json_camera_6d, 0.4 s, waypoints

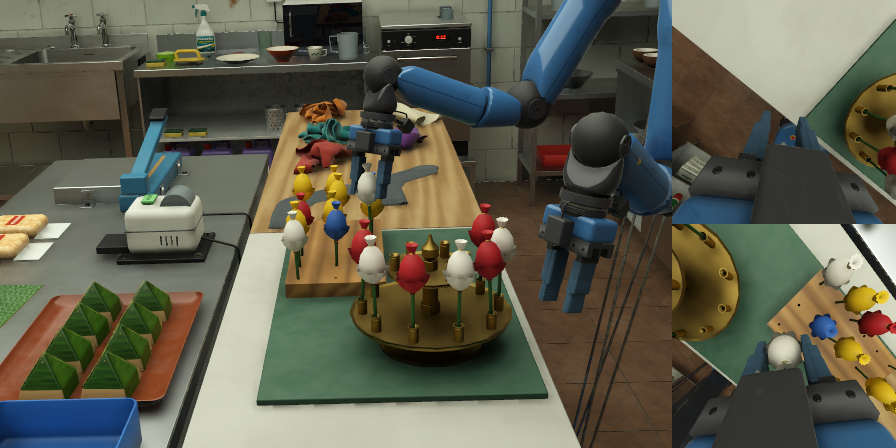R 64 -66 1725, -12 98 14, -82 -18 54, 47. L 313 103 1224, -18 96 22, -48 -28 83, 38. Base. Camera 738, -4 -94 -34
{"right": {"position": [0.064, -0.066, 1.725], "rotation": [-0.560, 0.054, -0.827, -0.820, -0.179, 0.544], "gripper": 0.047}, "left": {"position": [0.313, 0.103, 1.224], "rotation": [-0.858, -0.041, -0.512, -0.482, -0.278, 0.831], "gripper": 0.038}, "base": [0.000, 0.000, 0.000]}

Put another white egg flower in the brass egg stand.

{"right": {"position": [0.062, -0.033, 1.563], "rotation": [-0.631, 0.060, -0.773, -0.763, -0.226, 0.606], "gripper": 0.041}, "left": {"position": [0.313, 0.102, 1.224], "rotation": [-0.858, -0.041, -0.512, -0.482, -0.278, 0.831], "gripper": 0.038}, "base": [0.000, 0.000, 0.000]}
